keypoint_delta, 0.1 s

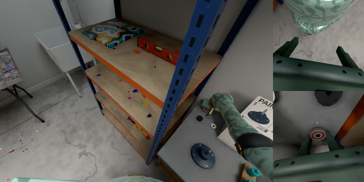R 475 674 431, 17 92 36, -92 1 39, 40. L -249 947 -55, 24 97 -10, -37 -1 -93, 110. Base. Camera 1491, 0 75 66, 100 0 0

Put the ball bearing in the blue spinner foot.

R497494495492500503510500496 B500500500
